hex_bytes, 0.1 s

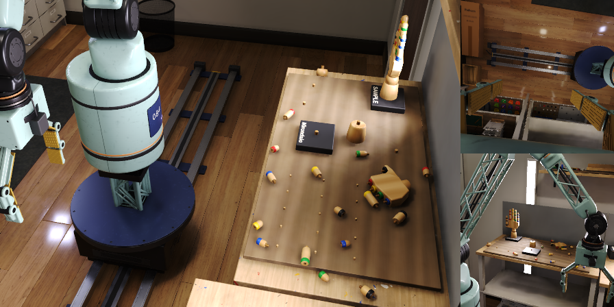R -420 784 826, 0 100 0, 21 0 98, 176. Base. Camera 917, 0 64 77, 100 0 0

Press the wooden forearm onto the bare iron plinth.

800800800800800800000800800800
